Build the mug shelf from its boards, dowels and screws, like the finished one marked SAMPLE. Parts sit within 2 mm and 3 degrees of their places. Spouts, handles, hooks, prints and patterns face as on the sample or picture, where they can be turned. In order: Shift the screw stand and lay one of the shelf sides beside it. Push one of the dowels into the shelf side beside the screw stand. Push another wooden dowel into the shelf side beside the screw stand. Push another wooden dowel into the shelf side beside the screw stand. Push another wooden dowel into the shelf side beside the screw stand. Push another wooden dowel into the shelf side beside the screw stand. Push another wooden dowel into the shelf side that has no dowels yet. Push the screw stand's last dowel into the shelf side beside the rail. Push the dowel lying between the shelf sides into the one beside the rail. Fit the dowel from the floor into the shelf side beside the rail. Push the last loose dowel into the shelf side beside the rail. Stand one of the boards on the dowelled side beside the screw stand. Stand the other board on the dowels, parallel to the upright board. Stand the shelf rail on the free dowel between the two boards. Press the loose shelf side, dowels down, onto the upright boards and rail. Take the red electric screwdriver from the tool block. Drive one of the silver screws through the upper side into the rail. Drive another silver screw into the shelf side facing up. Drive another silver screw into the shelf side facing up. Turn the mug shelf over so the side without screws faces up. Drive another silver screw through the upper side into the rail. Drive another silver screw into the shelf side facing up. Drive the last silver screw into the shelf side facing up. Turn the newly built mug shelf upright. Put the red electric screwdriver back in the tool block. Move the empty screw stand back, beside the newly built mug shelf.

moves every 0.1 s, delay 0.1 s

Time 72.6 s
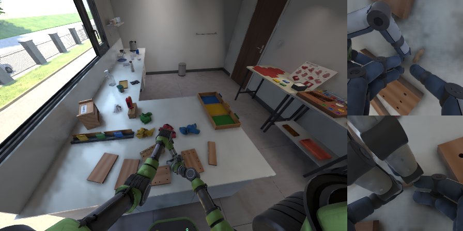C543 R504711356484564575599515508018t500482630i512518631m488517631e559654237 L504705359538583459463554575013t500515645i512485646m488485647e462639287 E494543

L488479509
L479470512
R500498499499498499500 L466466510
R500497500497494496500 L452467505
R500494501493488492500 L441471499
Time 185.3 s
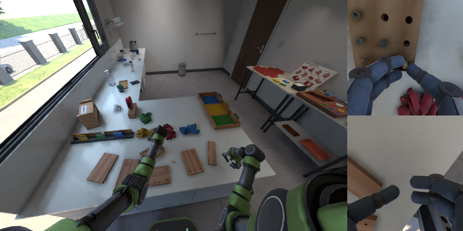C543 R600695341501600497566497425013t500484630i512515630m488514630e563654259 L472700388500600504444497583002t500510646i512490647m488490647e459639288 E494543

Lt500497499i500503499m500502499
Lt500496498i500504498m500502499
hold
L499500499t500495498i500506498m500502499
Li500505498
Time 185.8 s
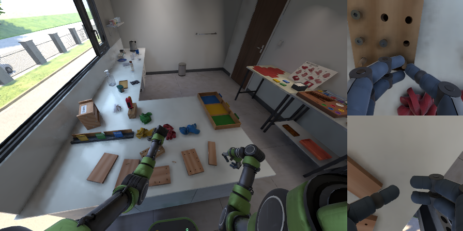C543 R600695341501600497566497425013t500484630i512515630m488514630e563654259 L472700388500600503444497583000t500508646i512490647m488493646e459639288 E494543

Lt500496499
hold
hold
hold
hold
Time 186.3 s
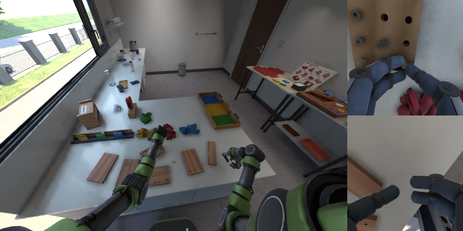C543 R600695341501600497566497425013t500484630i512515630m488514630e563654259 L472700388500600504444497583000t500508646i512490647m488495646e459639288 E494543

hold
hold
hold
hold
hold
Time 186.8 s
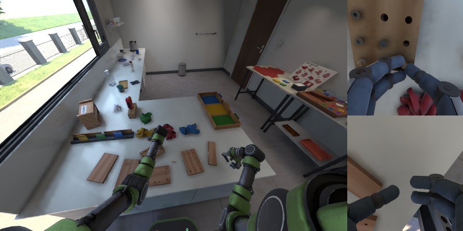C543 R600695341501600497566497425013t500484630i512515630m488514630e563654259 L472700388500600504444497583000t500508646i512490647m488495646e459639288 E494543

hold
hold
hold
hold
hold
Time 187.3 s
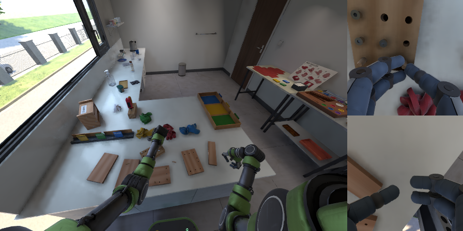C543 R600695341501600497566497425013t500484630i512515630m488514630e563654259 L472700388500600504444497583000t500508646i512490647m488495646e459639288 E494543

hold
hold
hold
hold
hold
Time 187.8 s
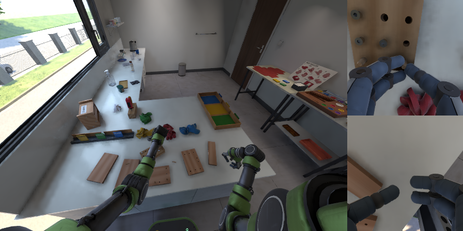C543 R600695341501600497566497425013t500484630i512515630m488514630e563654259 L472700388500600504444497583000t500508646i512490647m488495646e459639288 E494543

L499496499
L499491499
L499487499
L499486499
L500486499
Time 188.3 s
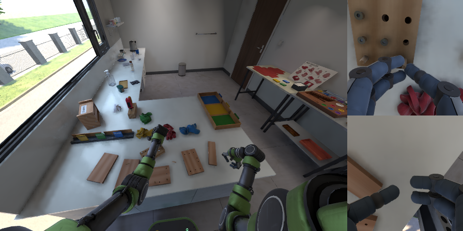C543 R600695341501600497566497425013t500484630i512515630m488514630e563654259 L472698388500600504444497583000t500508646i512490647m488495646e459639287 E494543

L500486499
L500485499
L501486499
L506488498500501501500
L512490496500502501500
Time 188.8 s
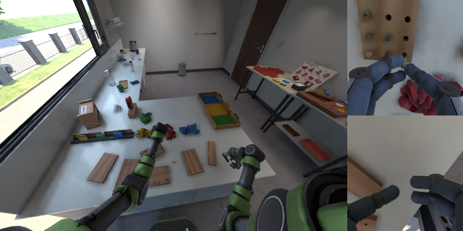C543 R600695341501600497566497425013t500484630i512515630m488514630e563654259 L472692388500600504444497583000t500508646i512490647m488495646e459639287 E494543

L518494495499503501500
L521497494499504500500
L523499494499504500500
L524499493499504500500
L524499494499504500500
